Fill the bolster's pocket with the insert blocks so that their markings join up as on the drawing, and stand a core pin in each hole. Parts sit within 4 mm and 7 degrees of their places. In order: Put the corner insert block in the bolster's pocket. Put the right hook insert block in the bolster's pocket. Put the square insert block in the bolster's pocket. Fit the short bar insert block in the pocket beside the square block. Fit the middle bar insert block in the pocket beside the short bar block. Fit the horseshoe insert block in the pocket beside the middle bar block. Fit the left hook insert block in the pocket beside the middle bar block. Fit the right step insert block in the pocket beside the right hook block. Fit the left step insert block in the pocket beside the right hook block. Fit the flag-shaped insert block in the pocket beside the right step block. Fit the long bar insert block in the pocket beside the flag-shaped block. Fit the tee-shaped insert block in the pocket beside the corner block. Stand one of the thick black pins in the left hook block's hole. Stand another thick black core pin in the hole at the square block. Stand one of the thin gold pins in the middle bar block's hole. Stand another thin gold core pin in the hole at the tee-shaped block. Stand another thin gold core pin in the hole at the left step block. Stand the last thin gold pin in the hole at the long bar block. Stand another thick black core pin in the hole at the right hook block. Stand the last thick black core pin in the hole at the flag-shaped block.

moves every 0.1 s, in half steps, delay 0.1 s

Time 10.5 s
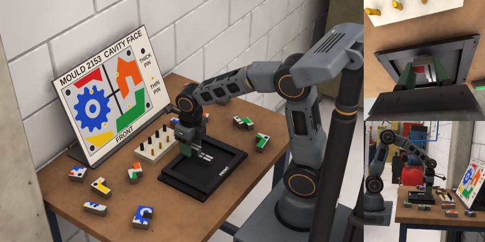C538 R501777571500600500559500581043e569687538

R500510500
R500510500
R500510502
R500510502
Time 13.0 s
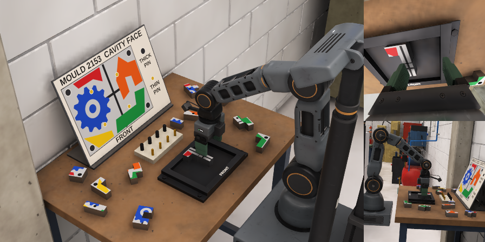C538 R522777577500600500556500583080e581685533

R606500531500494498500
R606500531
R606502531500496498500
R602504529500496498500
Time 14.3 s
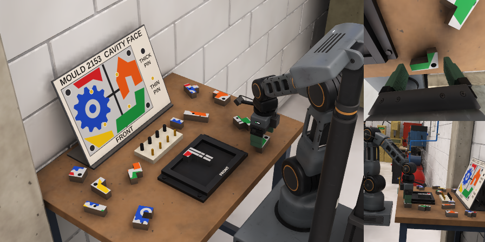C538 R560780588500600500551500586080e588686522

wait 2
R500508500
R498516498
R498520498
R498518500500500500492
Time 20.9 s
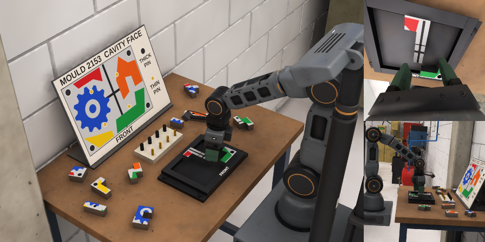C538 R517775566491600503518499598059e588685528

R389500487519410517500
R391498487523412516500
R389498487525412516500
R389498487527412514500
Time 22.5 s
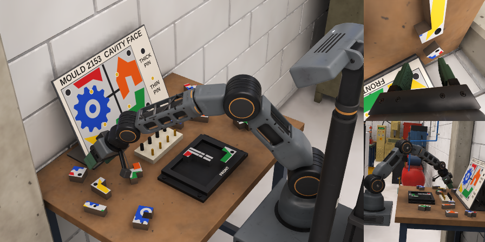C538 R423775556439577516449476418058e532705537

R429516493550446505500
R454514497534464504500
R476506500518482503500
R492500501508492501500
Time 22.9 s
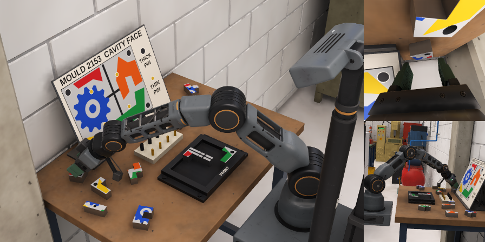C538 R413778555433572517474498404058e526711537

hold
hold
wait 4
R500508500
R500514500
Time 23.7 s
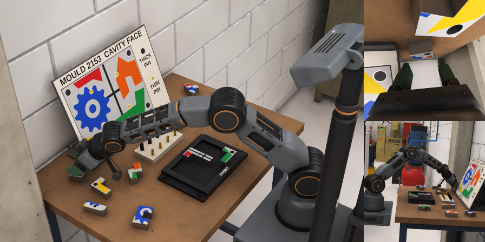C538 R412778555432571517476500403058e525712537

R500518500
R500516500
R500516500500500502500
R500514500500500502492
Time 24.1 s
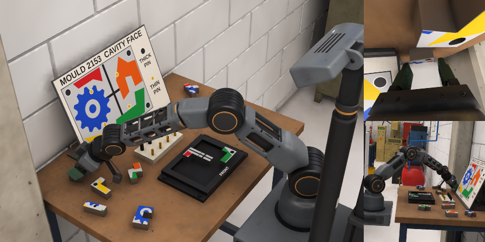C538 R412781555432572517476500403058e524713537

R502510500
R500506500
R500504500
hold
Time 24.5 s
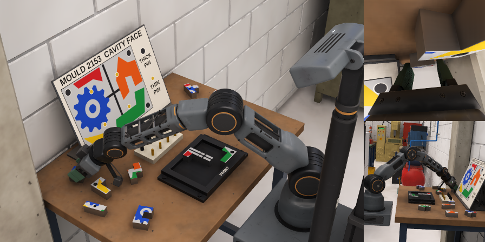C538 R412783554432571517476500403050e524713537

hold
R500500500500500500482
hold
hold
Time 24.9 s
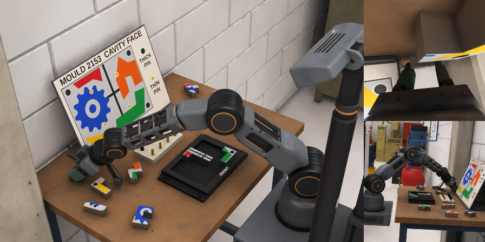C538 R413783554432571517476500403043e524713537

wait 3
R500494500
R500484500
R500462500
R504442500500502500500
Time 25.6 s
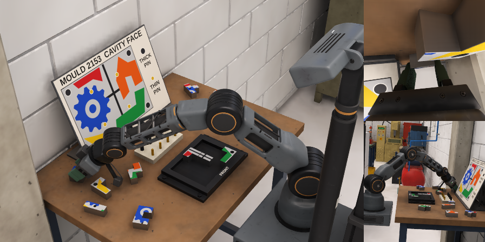C538 R412782554432571517476500403043e525712537

R512438501496510496500
R524448500489518493500
R546470501483534485500
R568490503481548479500
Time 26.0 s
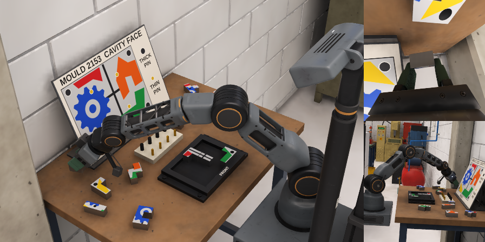C538 R415772555435574519469497405043e528709536

R586500504480558477500
R596500504481562479500
R602500503485566479500
R602502503491568481500
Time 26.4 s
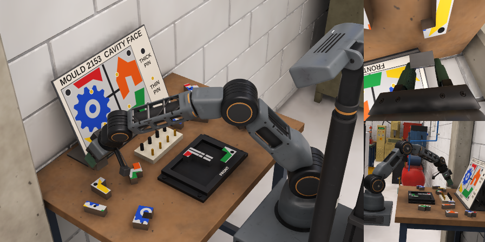C538 R434771555460586530430492429043e536701534

R600502503495568482500
R602500503499570484500
R602498503505570486500
R604500503509570487500
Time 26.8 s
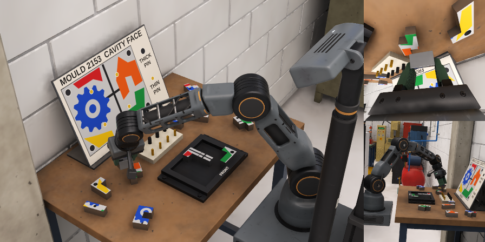C538 R455771556488591541404501471043e542697532

R602498503515568489500
R602498503519568491500
R600500501526566492500
R596506502528562492500
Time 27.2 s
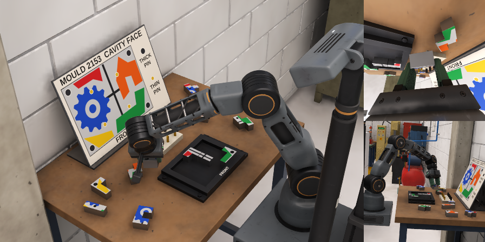C538 R476770556516585550402507519043e547694531

R584514502530558494500
R566520502530548496500
R544516501522532497500
R522506501512518497500
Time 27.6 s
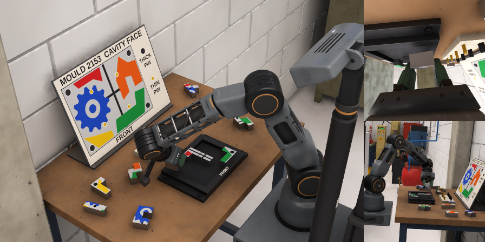C538 R492774557539573556416502555043e547694530

hold
R502500500502502500500
hold
hold
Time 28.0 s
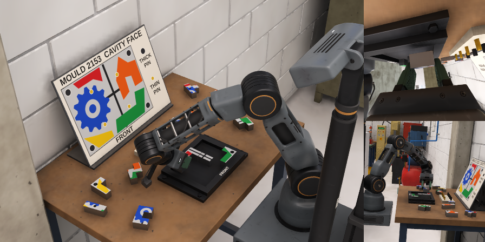C538 R494774557542571556419501559043e546695530

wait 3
R500500502
R500502506
R501506508
R500506504
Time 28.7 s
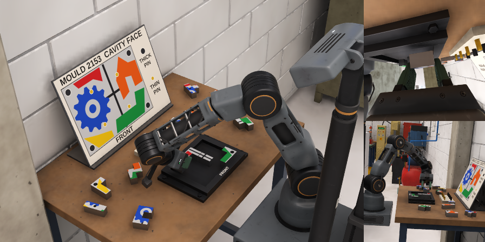C538 R494775558542571557419501559043e546695530

R500508500
R500508500
R498508500
R496506498
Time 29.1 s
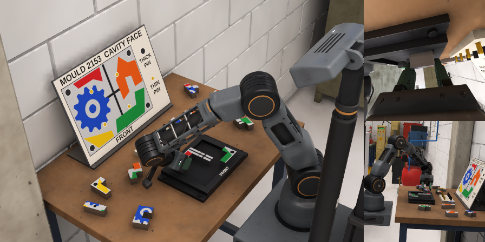C538 R494777558542571557419501559043e545696530

R496508498
R498508498
R498508498
hold
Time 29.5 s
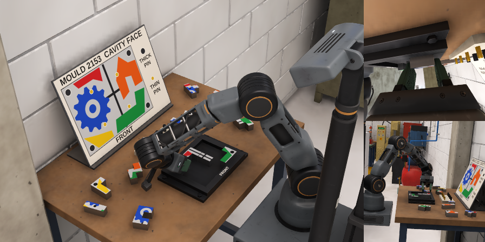C538 R493779558542571557419501559043e543696530

R498504500500500500510
R498502500500500500506
hold
hold
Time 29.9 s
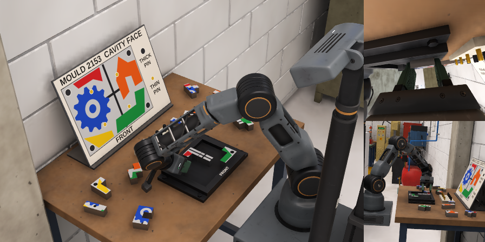C538 R493779558542571557419501559046e543697530

hold
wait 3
R500492500
R502482500
R502464502500500502500
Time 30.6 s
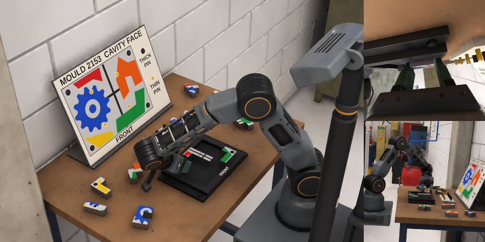C538 R493778558542571557419501559049e544696530

R502450506498504506487
R503452522499516518500
R507468544498528530500
R509488572497542542500
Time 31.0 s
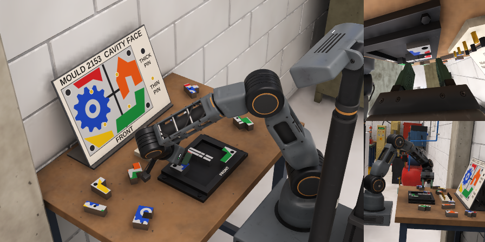C538 R494770560540573554422496563049e549693531

R508498592495552550500
R505504606493560553500
R501504608491562551500
R495506611489566547500
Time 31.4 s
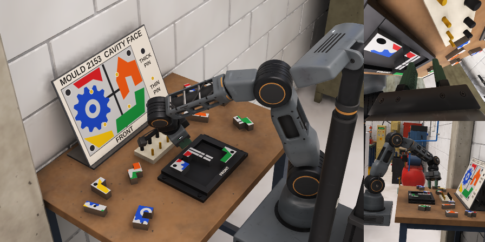C538 R495769580528589536460476589036e556691540

R491512609485566543500
R485528609483568539500
R481542606480568535500
R478548592478564530500
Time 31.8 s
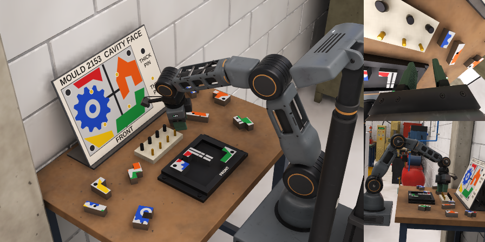C538 R494772600515597518507481598036e554693549

R479544574480558525500
R485526545485540515500
R491512523493522509500
R496504506
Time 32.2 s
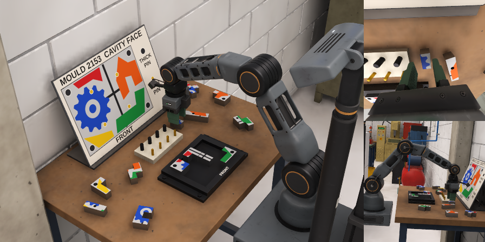C538 R490780616501600501548499588036e549701562

R498502500500502502500
hold
hold
hold
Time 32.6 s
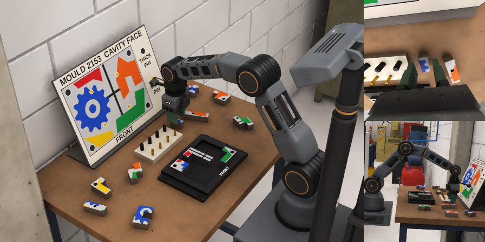C538 R489781617500600500551500586036e548701563

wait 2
R500508500
R500516500498498498500
R500520500
R500518500500498500492
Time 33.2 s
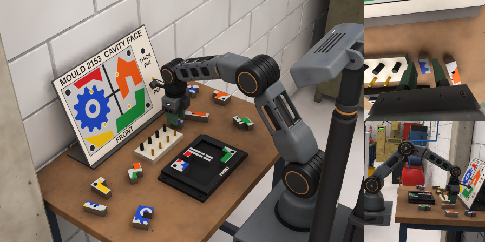C538 R489783617500600499550501586036e548702563

R502512500
R502508500
hold
hold
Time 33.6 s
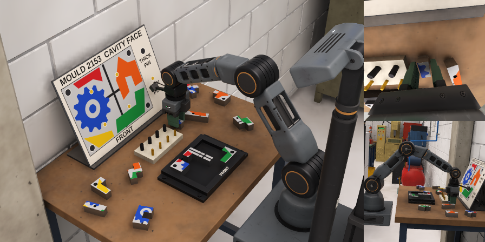C538 R489785617500600499550500587028e547703564

R500500500500500500482
hold
hold
hold
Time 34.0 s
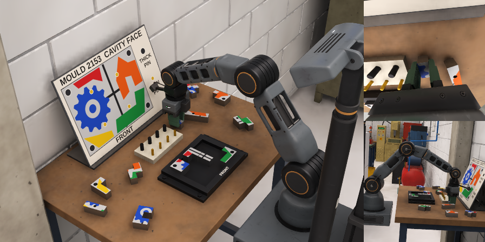C538 R489785617500600499550500587021e547703564

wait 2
R500492500
R500482500
R500460500500498500500
R500444498500494500500
R501444488500478500500
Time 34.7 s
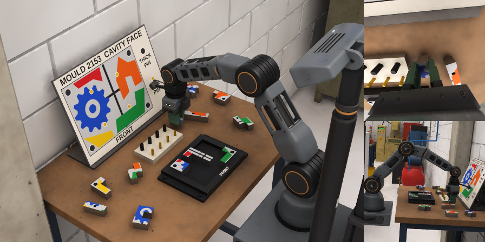C538 R489780617500600499549500587021e549701562

R504456474500458500500
R509476453500434500500
R510490437500416500500
R513498425500406500500
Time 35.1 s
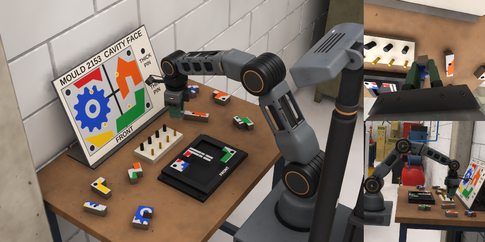C538 R490773611500600499522501597021e552698558

R513500419500402498500
R513498419500402500500
R513498419500402500500
R515498419500402500500
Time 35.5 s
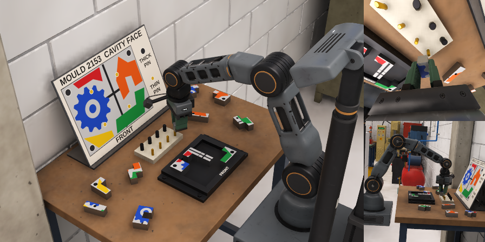C538 R493773593500600500447500585021e559691547

R515500419500402498500
R515500419498400500500
R513498419498402500500
R513498419498402500500
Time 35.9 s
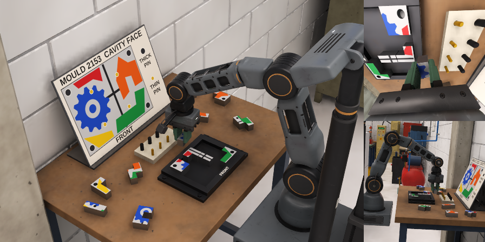C538 R496773576500600500404500529021e566688539

R513498419500402500500
R515498421500404500500
R513500421500404500500
R511502431498410500500
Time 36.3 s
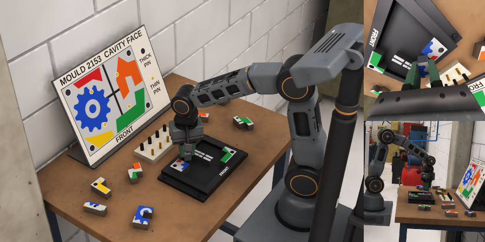C538 R499773559501600500408501460021e572686534

R508504445498420500500
R506504466498444500500
R503504484500470500500
R500502494500488500500
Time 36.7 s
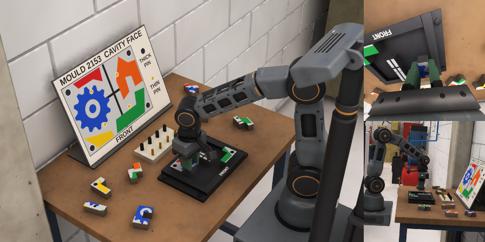C538 R501774549501600499437500422021e574686533

hold
hold
hold
hold
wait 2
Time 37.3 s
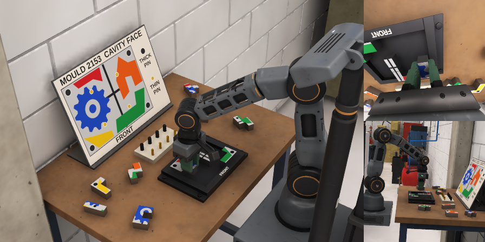C538 R500774548501600499441500419021e574686532

R502500500
R504502500
R504506500500502500500
R502508500
R500510500
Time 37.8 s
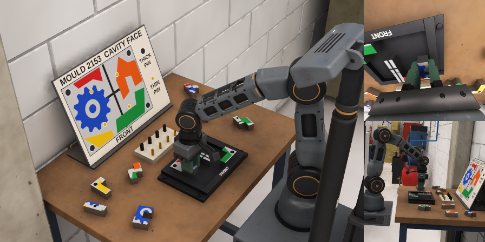C538 R501775548501600499440500420021e574686533

R500510500
R500510500
R500510500
R500510500
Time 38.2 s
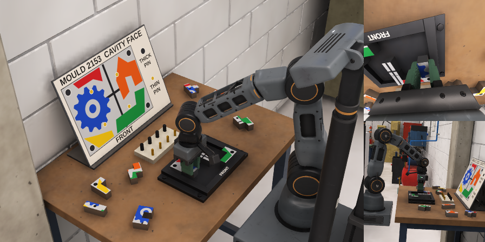C538 R501778548501600499440500420021e573686533

R498510500
R498510500
R498510498
R500510496
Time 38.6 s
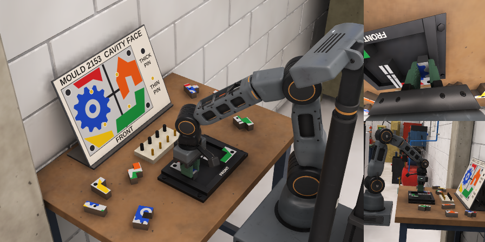C538 R501780548501600499440500420021e572686533

R500510498
R500508500
R500506500
R500504500500500500510
